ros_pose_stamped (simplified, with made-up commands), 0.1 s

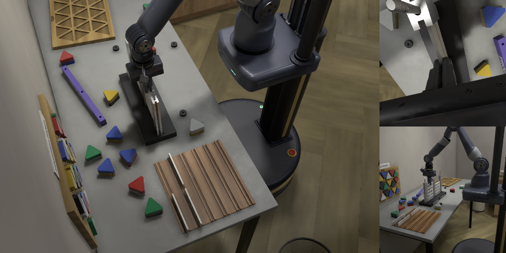R 492 65 178, 0 0 -100, 100 -1 0, 4. Base. Camera 676 913 1167, -21 -53 -82, -93 38 -1
pose: {position: {x: 0.4917, y: 0.0650, z: 0.1784}, orientation: {x: -0.710, y: -0.704, z: 0.001, w: 0.002}}
gripper: {position: 0.0037}
base: {forward: 0.0000, left: 0.0000, turn_left: 0.000}

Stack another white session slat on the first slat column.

pose: {position: {x: 0.4911, y: 0.0651, z: 0.1747}, orientation: {x: -0.710, y: -0.704, z: 0.001, w: 0.002}}
gripper: {position: 0.0000}
